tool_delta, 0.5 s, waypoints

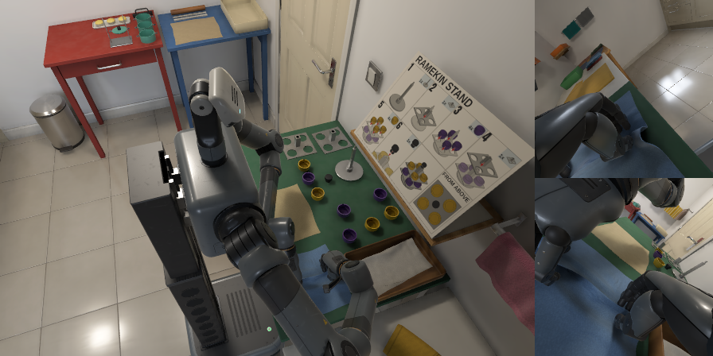R 195 1133 521, 1 100 1, -31 -1 95, 13, tips 17 35 121, 25 62 123, 6 66 123, -14 65 121. L 48 1133 472, 0 100 -1, -30 1 95, 12, tips 18 -35 122, 25 -61 123, 6 -67 124, -14 -65 121. Base. Camera 1148, -1 77 64, 100 1 0

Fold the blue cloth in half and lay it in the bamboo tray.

R500500502501500500524t500484503i501510502m500505501r499505500 L500501502500500500524t499515502i501487502m500496501r499495500 B500500501
